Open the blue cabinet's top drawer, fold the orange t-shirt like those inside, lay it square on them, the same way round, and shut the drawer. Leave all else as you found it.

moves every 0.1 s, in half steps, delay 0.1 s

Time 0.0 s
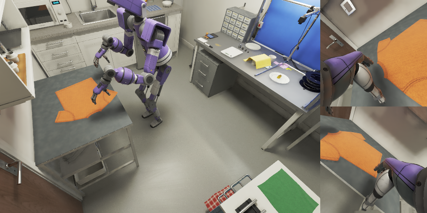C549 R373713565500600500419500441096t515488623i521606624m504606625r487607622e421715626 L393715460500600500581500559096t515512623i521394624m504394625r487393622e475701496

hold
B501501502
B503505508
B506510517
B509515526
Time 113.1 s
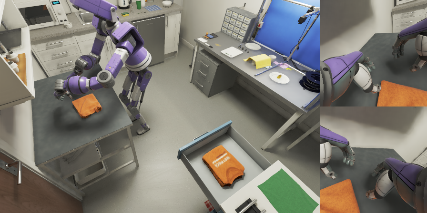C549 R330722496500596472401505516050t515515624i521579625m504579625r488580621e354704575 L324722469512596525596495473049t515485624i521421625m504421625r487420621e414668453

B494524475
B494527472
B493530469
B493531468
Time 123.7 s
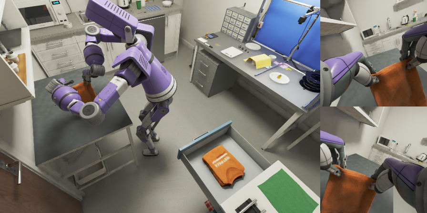C549 R371687471464593501443477579004t516534625i522553627m504553628r487549622e389625518 L349687454508593535562523425002t516466625i522448626m509448625r487452621e417656373

R500498500502500499500 L500498500
hold
hold
hold
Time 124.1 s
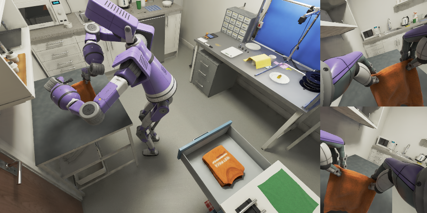C549 R371685471463593502443476579004t516534625i522553627m504553628r487549622e390623518 L349685454508593536562524425002t516466625i522448626m509448625r487452621e417656373

hold
hold
hold
hold
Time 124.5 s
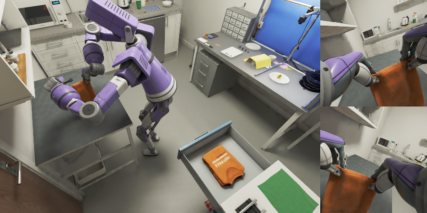C549 R371685471464593502443476579004t516534625i522553627m504553628r487549622e390623518 L349685454508593536562523425002t516466625i522448626m509448625r487452621e417656373

hold
hold
hold
hold
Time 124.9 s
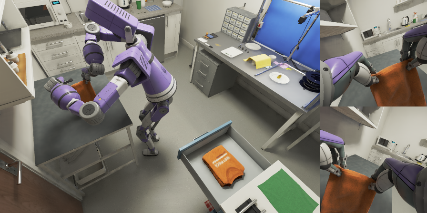C549 R371685471464593502443476579004t516534625i522553627m504553628r487549622e390623518 L349685454508593536562523425002t516466625i522448626m509448625r487452621e417656373

hold
hold
hold
hold
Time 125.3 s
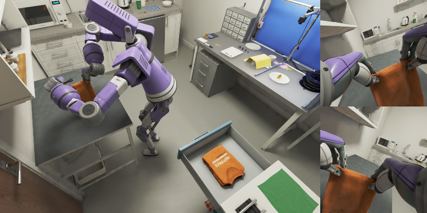C549 R371685471464593502443476579004t516534625i522553627m504553628r487549622e390623518 L349685454508593536562523425002t516466625i522448626m509448625r487452621e417656373

hold
hold
hold
hold
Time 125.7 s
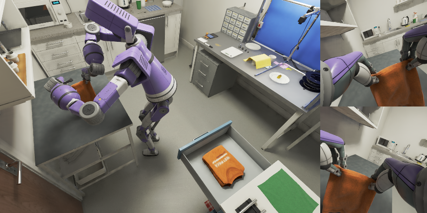C549 R371685471464593502443476579004t516534625i522553627m504553628r487549622e390623518 L349685454508593536562523425002t516466625i522448626m509448625r487452621e417656373

hold
hold
hold
hold
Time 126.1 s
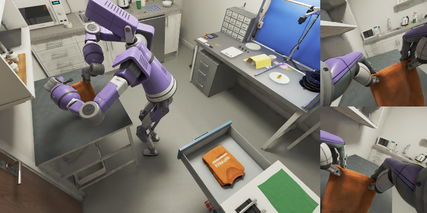C549 R371685471464593502443476579004t516534625i522553627m504553628r487549622e390623518 L349685454508593536562523425002t516466625i522448626m509448625r487452621e417656373

hold
R495496509500496500500 L497498503501496502500
R489494515503492501500e495500526 L495494509503490503500
R483492522503490503500e493510531 L494492513503486503500
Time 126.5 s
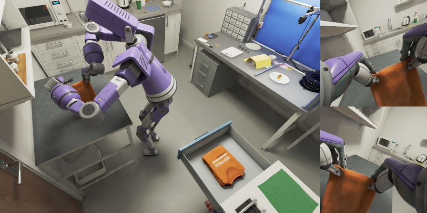C549 R370684472463593501441476577004t516534625i522553627m504553628r487549622e390622519 L348684454506593536563524426002t516466625i522448626m509448625r487452621e417656373

R483494526504488505500e493508537 L493494514503484503500
R480492530504486505500e496500543 L491492515504482505500
R478490531504484505500e501480540 L490488517504480505500
R475490534504482505500e505470543 L490490519506478504500
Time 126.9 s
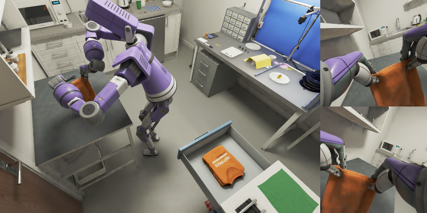C549 R366683477461592500435472571004t517534625i522554627m504553628r487549622e389623527 L346683457499592539571528436002t516466625i522448626m509448625r487452621e417655373

R473486535505482507500 L491488521507478506500
R472486537505482507500 L490486523505476507500
R471486540505480507500 L489486526505476507500
R469488541505478507500e509490572 L489486526505474507500
